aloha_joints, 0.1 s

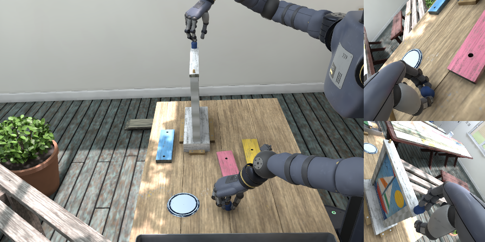R joints 92 56 -64 90 96 -79 -6, 575 -263 361, 4 1 -100, 74 67 4, 28, tips 15 25 124, 24 68 125, 6 67 125, -10 40 66, -21 39 60. L joints 73 72 -103 116 41 -37 50, 476 295 20, 0 0 -100, -95 30 0, 12, tips 15 -32 124, 25 -60 125, 7 -59 125, -10 -40 62, -21 -39 56. Torso joints 685. Base. Camera 524 1024 779, 9 -84 -53, -100 -7 -5
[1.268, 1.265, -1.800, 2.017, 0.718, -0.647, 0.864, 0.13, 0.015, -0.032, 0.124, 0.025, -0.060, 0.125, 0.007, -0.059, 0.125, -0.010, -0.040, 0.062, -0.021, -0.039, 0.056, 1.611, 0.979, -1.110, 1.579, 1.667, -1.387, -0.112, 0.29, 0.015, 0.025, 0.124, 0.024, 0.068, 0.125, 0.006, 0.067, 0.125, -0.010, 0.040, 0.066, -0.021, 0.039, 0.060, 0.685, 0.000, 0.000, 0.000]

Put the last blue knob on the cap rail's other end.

[1.271, 1.258, -1.800, 2.009, 0.727, -0.649, 0.859, 0.00, 0.018, -0.059, 0.114, 0.022, -0.047, 0.120, 0.005, -0.046, 0.119, -0.010, -0.040, 0.059, -0.020, -0.040, 0.055, 1.591, 0.971, -1.128, 1.565, 1.666, -1.393, -0.122, 0.36, 0.015, 0.025, 0.124, 0.024, 0.068, 0.125, 0.007, 0.080, 0.131, -0.010, 0.040, 0.065, -0.021, 0.039, 0.060, 0.684, 0.000, 0.000, 0.000]
